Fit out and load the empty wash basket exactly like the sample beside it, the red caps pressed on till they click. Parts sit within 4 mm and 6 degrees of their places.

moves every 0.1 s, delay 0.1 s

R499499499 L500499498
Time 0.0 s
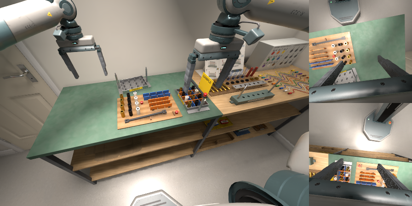C545 R544567343500600500402500479128e625515323 L417575380500600500402500479128e375525308 E488545

B501500497
B502500489
R500499499 B505501478
B507501468
B510501458
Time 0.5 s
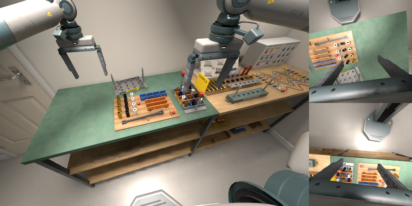C545 R544567343500600500402500479128e624515325 L417575381500600500402500479128e374525307 E488545

L500500500 B512501448
B514501440
B515501434
B516501429
B517501424
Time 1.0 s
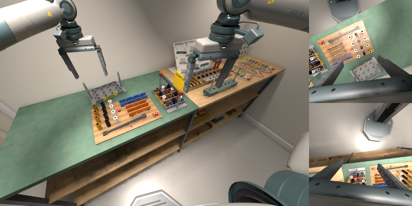C545 R544567343500600500402500479128e622515325 L417575381500600500402500479128e373525304 E488545

B517501421
B518501421
B518501422
B517501424
B516501427
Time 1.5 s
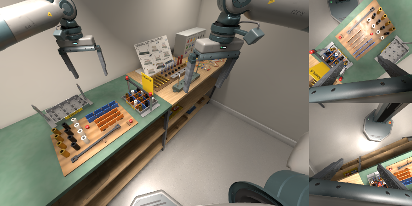C545 R544567343500600500402500479128e622515325 L417575380500600500402500479128e373525304 E488545

B515501433
B513502440
B511501448
B510501456
B508501466
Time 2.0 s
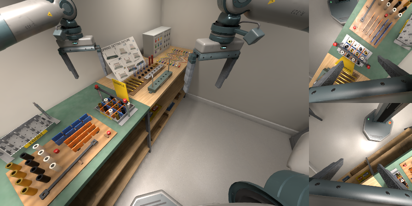C545 R544567343500600500402500479128e623515324 L417575380500600500402500479128e373525306 E488545

B505501476
B503500487
hold
hold
hold
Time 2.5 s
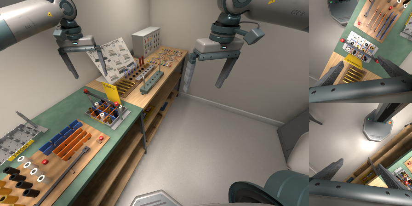C545 R544567343500600500402500479128e625515323 L417575380500600500402500479128e375525308 E488545

hold
hold
hold
E508499
E530496
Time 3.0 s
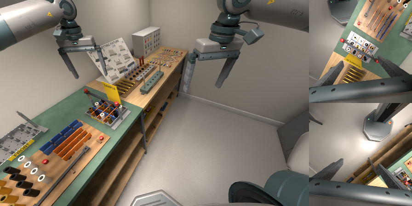C545 R544567343500600500402500479128e625515323 L417575381500600500402500479128e375525308 E488545

E563492
E596489
E620486
E629485
E622485
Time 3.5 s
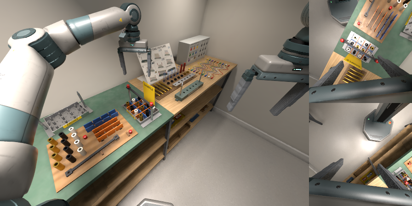C542 R585567314500600500402500521128e650515262 L484576400500600500402500521128e416526351 E512542

E599488
E564492
hold
hold
hold
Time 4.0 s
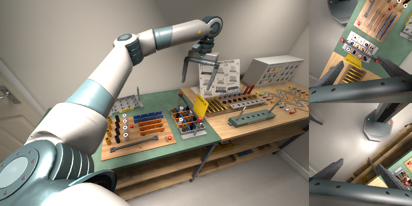C539 R610568270500600500420500560128e648516196 L554577390500600500419500559128e472527374 E536539

hold
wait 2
L492499502500498500460
L486500504500495500460
L478502507500489500460
L473504508500483500460
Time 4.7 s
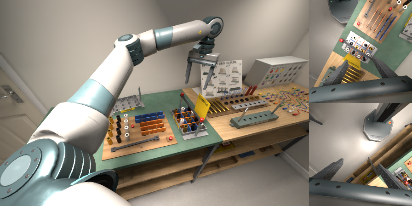C539 R610568269500600500420500560128e648516194 L553577390500600500418500557088e471527374 E537539

L471507508500478500460
L471509507500476500464
L472510506500475500500
L473511505500475500500
L474512504500475500500
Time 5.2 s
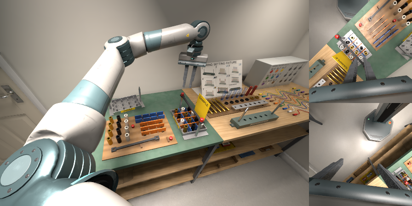C539 R610568269500600500420500560128e648516194 L542581393500600500404500529022e461529376 E537539

L474513504500475500500
L475514504500475500500
L475514503500475500500
L476515503500474500500
L476516502500474500500e477505500
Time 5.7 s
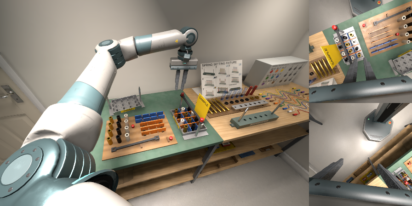C539 R610568269500600500420500560128e648516194 L532586395500600500400500494022e451532377 E537539

L476517502500475500500e479506500
L477517501500475500500
L477517501500475500500
L478518501500475500500
L478518501500475500500
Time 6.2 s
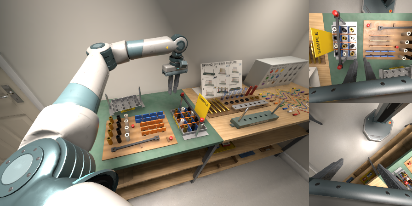C539 R610568269500600500420500560128e648516194 L523594396500600500409500459022e441535377 E537539

L478519500500475500500
L478519500500475500500
L478519500500475500500
L478519500500475500500
L479519500500475500500
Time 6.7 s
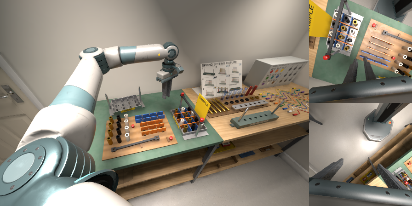C539 R610568269500600500420500560128e648516194 L514602397500600500429500430022e432539376 E537539

L479520500500475500500
L480520499500475500500e484507497
L480520499500475500500
L480520498500475500500
L480520499500475499500
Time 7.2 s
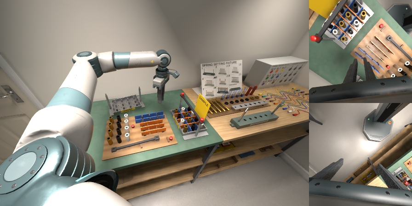C539 R610568269500600500420500560128e648516194 L506610397500600500458500409022e424543375 E537539

L480520499500475500500
L480520499500475500500
L480521499500475500500
L480521499500475500500
L480521499500475500500
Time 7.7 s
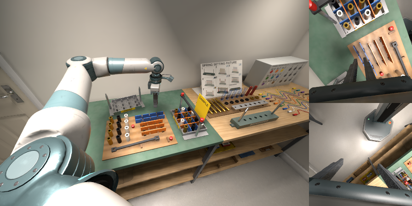C539 R610568269500600500420500560128e648516194 L498619397500600500493500400022e417547373 E537539

L478522498500476500500
L477524498500479500500
L479522499500485500500
L483518498e489504495
L489511499
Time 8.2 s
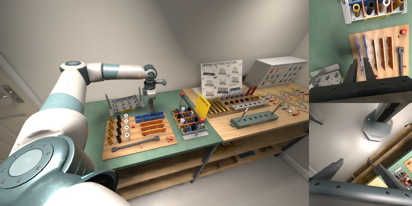C539 R610568269500600500420500560128e648516194 L489629397500600499523499403022e409551370 E537539

hold
hold
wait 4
L500498498
hold
hold
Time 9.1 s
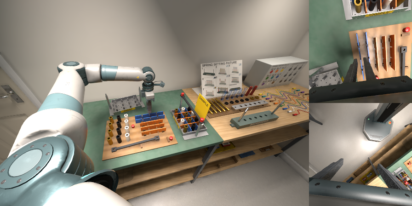C539 R610568269500600500420500560128e648516195 L487631397500600499523500403022e408551370 E537539

hold
L499502499
L499507499
L500515499
L500520499
L500520498
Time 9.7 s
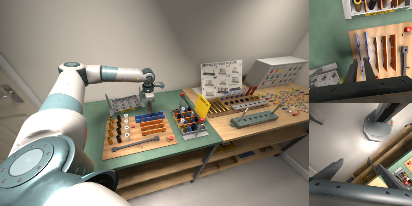C539 R610568269500600500420500560128e648516195 L488635397500600499523500403022e408553370 E537539

L500516498
L500510499
L500506499
hold
hold
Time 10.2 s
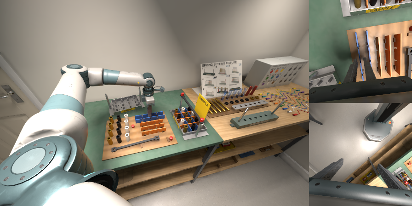C539 R610568269500600500420500560128e648516195 L488640396500600499523499403022e409554370 E537539

hold
L500499499501500500478
hold
hold
hold
L499497499
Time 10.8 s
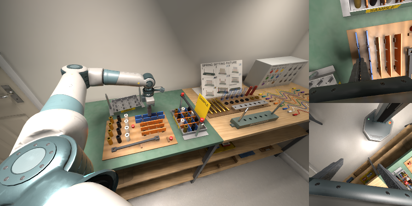C539 R610568269500600500420500560128e648516194 L488640396500600500523500403003e409554370 E537539

L499493499
L499483499
L499471499
L493458500500499500500
L483449503499498500500
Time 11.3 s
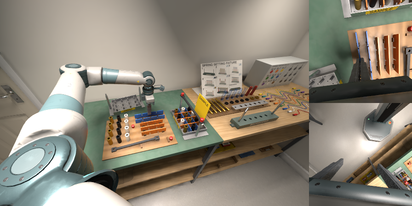C539 R610568269500600500420500560128e648516194 L487636396500600500523500403003e408553370 E537539

L468450507499496501500
L453461510499496501500e469487483
L443475514500496501500
L437488518500496501500
L436496523500495501500
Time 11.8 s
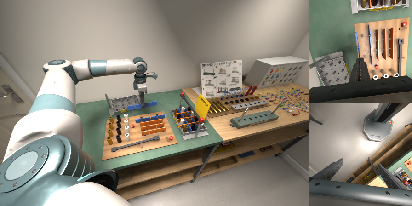C539 R610568269500600500420500560128e648516195 L472618401499600500528500404003e394548362 E537539

L439502530500495502500
L444505538500495502500
L451508545500496502500
L457510551500496502500
L463513555500496501500e517501512
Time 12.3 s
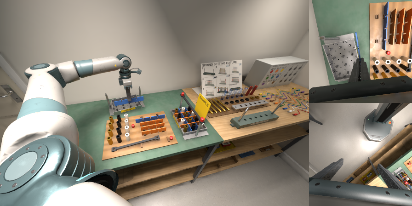C539 R610568269500600500420500560128e648516195 L451619413498600498534499406003e388549358 E537539

L468517554501496501500e522500515
L473521549
L480523537
L487521524
L494515512
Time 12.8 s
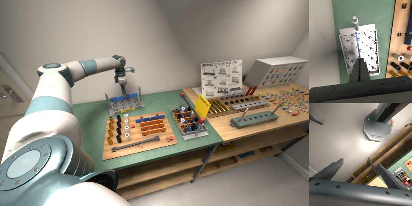C539 R610568269500600500420500560128e648516194 L437627434498600497538499408003e395551363 E537539

L498508504501500501500
hold
L501500499
hold
hold
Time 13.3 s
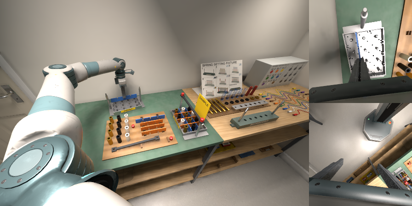C539 R610568269500600500420500560128e648516194 L436631437497600499538500408003e397552364 E537539

hold
hold
hold
L501498498
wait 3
L500499499
L500502499
L500504499
L500506499
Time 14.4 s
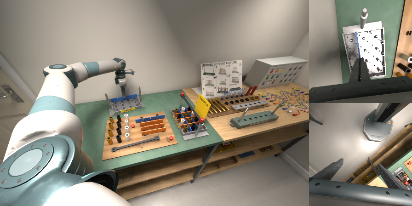C539 R610568269500600500420500560128e648516194 L436632437497600499538500408003e397552364 E537539

L502505499
L503503500
L503501499501500499500
L501501499501500497500
L500503498
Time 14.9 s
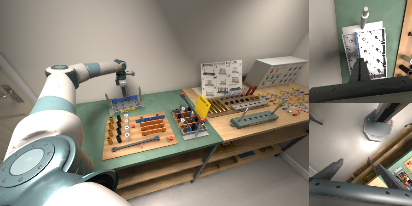C539 R610568269500600500420500560128e648516194 L437634437497600499538500408003e398553364 E537539

L500506498501500497500
L499509498
L499511498
L499510498
L500508499
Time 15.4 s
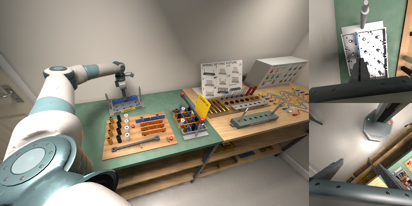C539 R610568269500600500420500560128e648516194 L436637437500600500538500408003e396554363 E537539

L500505499
hold
hold
hold
hold
L500499498500500500511
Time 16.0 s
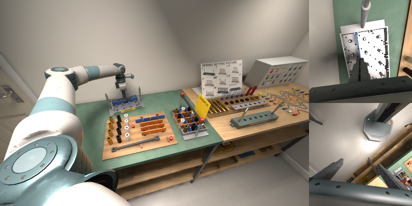C539 R610568269500600500420500560128e648516195 L436640437500600500538500408003e396555364 E537539

L500497498
L500493498
L501487499
L504476497
L510466494501501500508
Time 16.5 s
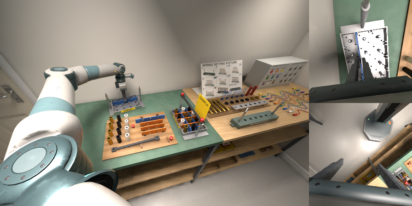C539 R610568269500600500420500560128e648516194 L436638437500600500538500408014e396555363 E537539

L527465487501502500500
L543472478500504500500
L554483468500504500500e510492505
L557493460500505500500
L555499454500505500500
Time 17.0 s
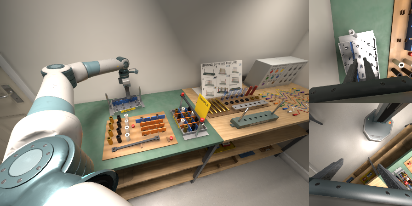C539 R610568269500600500420500560128e649516195 L448628432500600500535500406022e396551364 E537539

L553502449499505500500
L550503447499504500500
L549503445499504499500
L548504444499505499500
L548504444499505499500e517500509
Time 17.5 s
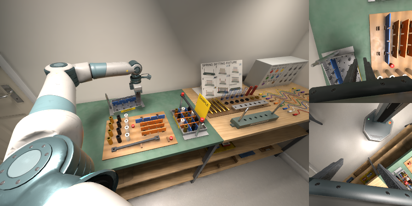C539 R610568269500600500420500560128e648516195 L469628412499600501529501404022e399551365 E537539

L545504446499504500500e521499511
L539503451500503500500e520498510
L530502461e519498509
L521501472
L512500484499501499500
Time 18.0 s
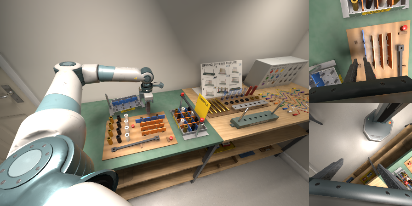C539 R610568269500600500420500560128e648516195 L487630392499600501524501403022e406551369 E537539

L505500492
hold
hold
hold
hold
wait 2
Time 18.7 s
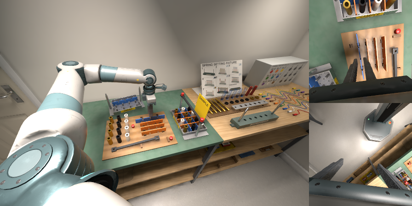C539 R610568269500600500420500560128e648516195 L490630388500600500523500403022e407550370 E537539

hold
L499500499
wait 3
L500502499
L500507499
L500515499
L500520499
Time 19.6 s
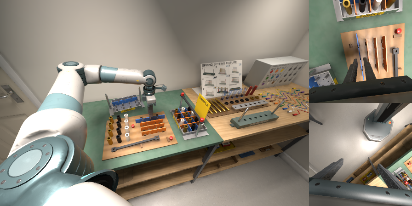C539 R610568269500600500420500560128e648516195 L490632388500600500523500403022e407551370 E537539

L500519499
L500516499
L500510499
L499506499
hold
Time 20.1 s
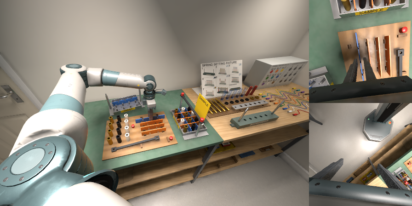C539 R610568269500600500420500560128e648516195 L490639388500600500523500403022e408554370 E537539

hold
hold
L500500499500500500478
hold
hold
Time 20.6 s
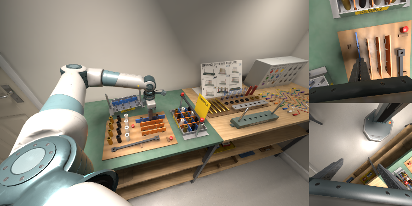C539 R610568269500600500420500560128e648516195 L490640388500600500523500403003e408554370 E537539

hold
L500497499
L500493499
L498482501
L496468505500499500500
L489464516500498501500
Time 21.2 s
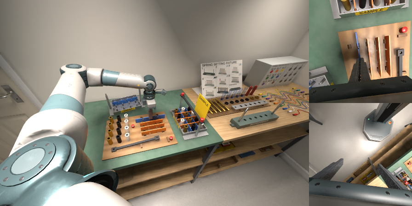C539 R610568269500600500420500560128e648516194 L490638388500600500523500403003e408554370 E537539

L478469533500496501500
L465481545500495502500
L454490550500494501500e485495492
L447495548500494501500
L440498543500494501500
